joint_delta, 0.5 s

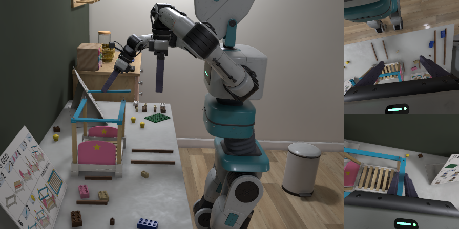R joints 105 44 -99 103 -106 72 59, 591 -195 290, 52 2 -85, 5 -100 1, 19. L joints 134 40 -98 111 129 -98 71, 341 152 418, 0 0 -100, 0 100 0, 128. Torso joints 387. Base. Camera 350 1504 772, -4 -94 -33, -100 3 6

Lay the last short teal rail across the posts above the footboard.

R493444483444495482506481 L500501500500500500500500 B500500500
